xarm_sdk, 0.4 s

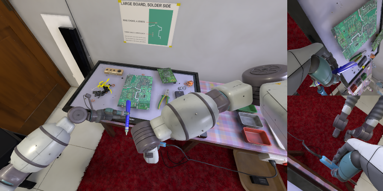R 406 -57 677, 62 -17 -77, -77 5 -63, 13, tips 19 42 153, 30 74 154, 6 75 154. L 565 104 716, 0 -100 -1, -37 -1 93, 22, tips 21 -37 154, 30 -81 155, 6 -78 155. Base. Head 0 52. Camera 231 0 1315, 62 0 -78, 0 -100 0
right.set_servo_cartesian([406.2, -57.0, 677.5, -140.6, -5.6, -98.4])
right.set_gripper_position(90)
right.move_thumb(19.3, 41.6, 152.5)
right.move_index(30.2, 73.9, 153.7)
right.move_middle(6.5, 75.4, 154.4)
left.set_servo_cartesian([564.6, 103.7, 716.4, 90.8, -21.5, -0.5])
left.set_gripper_position(157)
left.move_thumb(20.8, -36.9, 153.8)
left.move_index(30.0, -80.9, 155.0)
left.move_middle(5.6, -77.7, 154.9)
base.move(0.0, 0.0, 0.0)
head.move(-0.1, 51.7)

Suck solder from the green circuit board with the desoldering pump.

right.set_servo_cartesian([472.7, -85.2, 724.8, -140.7, -9.0, -98.7])
right.set_gripper_position(0)
right.move_thumb(24.5, 70.5, 141.5)
right.move_index(29.4, 56.6, 146.7)
right.move_middle(6.7, 64.4, 149.5)
left.set_servo_cartesian([605.7, 120.3, 756.8, 91.1, -39.1, 0.9])
left.set_gripper_position(54)
left.move_thumb(22.0, -41.8, 152.9)
left.move_index(29.9, -77.8, 154.4)
left.move_middle(5.7, -76.5, 154.1)
base.move(0.2, 0.0, 0.0)
